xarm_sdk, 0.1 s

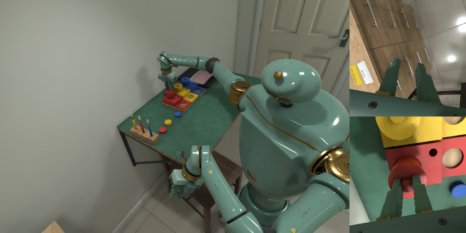R 272 -702 1064, 0 0 -100, -58 81 0, 17. L 516 6 1069, 50 -6 -86, -86 11 -50, 25. Base. Camera 590 390 1782, -22 -73 -65, -92 38 -12
right.set_servo_cartesian([272.2, -701.9, 1063.9, 180.0, 0.2, -144.4])
right.set_gripper_position(131)
left.set_servo_cartesian([515.7, 6.5, 1068.6, -149.8, 0.0, -97.2])
left.set_gripper_position(197)
base.move(0.0, 0.0, 0.0)

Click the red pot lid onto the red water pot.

right.set_servo_cartesian([272.6, -702.2, 1061.4, 180.0, 0.3, -144.4])
right.set_gripper_position(2)
left.set_servo_cartesian([515.7, 6.4, 1068.5, -149.8, 0.0, -97.2])
base.move(0.1, 0.0, 0.0)
